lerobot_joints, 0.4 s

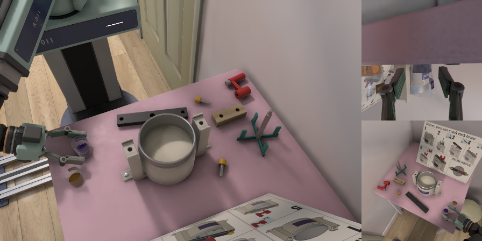R joints 35 73 25 2 61 -98 68, 498 -69 849, 28 86 -42, -95 31 0, 58. Torso joints 594. Camera 892 12 1479, -49 24 -84, 41 91 3
{"j1.pos": 34.6, "j2.pos": 73.4, "j3.pos": 25.1, "j4.pos": 2.1, "j5.pos": 61.1, "j6.pos": -97.5, "j7.pos": 67.8, "grip.pos": 60, "t1.pos": 594.1}

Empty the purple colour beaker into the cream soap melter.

{"j1.pos": 34.6, "j2.pos": 73.5, "j3.pos": 24.9, "j4.pos": 2.0, "j5.pos": 61.1, "j6.pos": -97.5, "j7.pos": 67.9, "grip.pos": 34, "t1.pos": 594.1}
